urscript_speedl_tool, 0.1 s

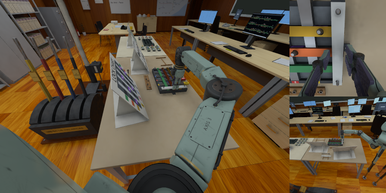R 232 451 605, 0 100 0, 13 0 -99, 36. Base. Camera 514, 0 68 73, 100 0 0

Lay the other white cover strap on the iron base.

speedl(in_tool([-0.001, -0.002, -0.004, 0.00, 0.00, 0.00]), a=5)
rq_move(176)
set_base([0.000, 0.000, 0.00])
